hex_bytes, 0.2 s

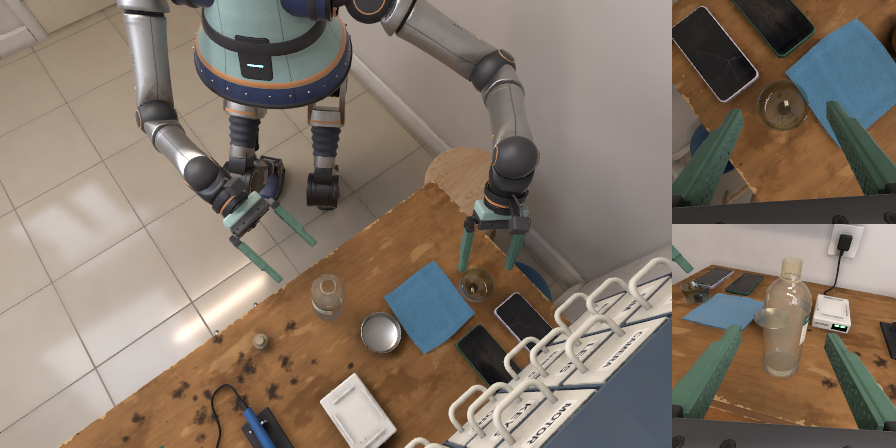R -70 731 243, 74 25 -63, -65 0 -76, 80. L 297 763 244, 2 86 -51, -100 -1 -6, 80. Camera 864, 1 92 39, 100 -1 0

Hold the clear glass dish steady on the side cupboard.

79880486A7E07E77FC0007AC7FE8B881B7C77F7000
